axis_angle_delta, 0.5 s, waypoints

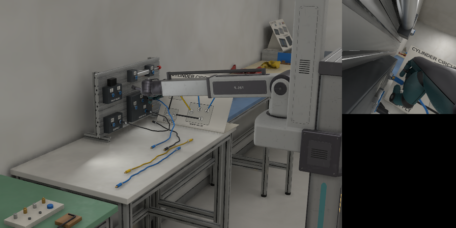R 829 -213 140, 31 -45 -84, -1 -89 47, 11, tips 18 27 104, 17 68 105, 6 36 86, -8 31 78, -18 33 71. Base. Camera -485 2124 809, 44 -86 -27, -89 -46 0

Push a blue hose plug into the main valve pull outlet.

position: -0.2 0.0 -0.2; rotation: 0.00 -0.96 0.27 4.7; gripper: 1.0; index: 0.0 0.0 0.0; middle: 0.0 0.0 0.0; ring: 0.0 0.0 0.0; little: 0.0 0.0 0.0
